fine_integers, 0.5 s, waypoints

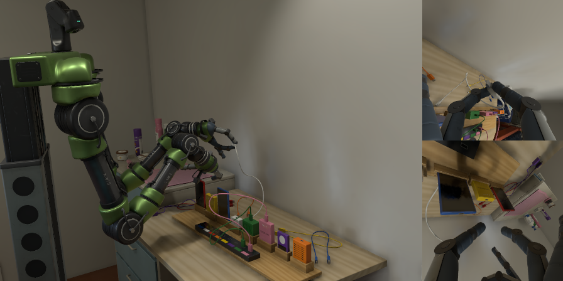R 505 86 222, 20 73 -65, -81 49 30, 66, tips 0 -21 146, 12 104 128, -12 21 147. L 621 127 330, 84 -31 -44, 19 -59 78, 47, tips 0 8 145, 12 -103 128, -12 -8 145. Base. Camera 161 -1550 748, 21 95 -23, 97 -23 -5
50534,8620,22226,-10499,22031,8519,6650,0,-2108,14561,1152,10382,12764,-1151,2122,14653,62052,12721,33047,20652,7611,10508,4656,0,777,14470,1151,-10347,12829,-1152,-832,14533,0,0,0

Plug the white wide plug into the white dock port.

43806,4442,22026,-11361,21223,9495,6712,0,-2132,14507,1152,10364,12781,-1152,2105,14604,51632,12076,23047,16890,11993,4189,3186,0,-881,13581,1151,-10397,12847,-1152,1350,13361,-3,31,0
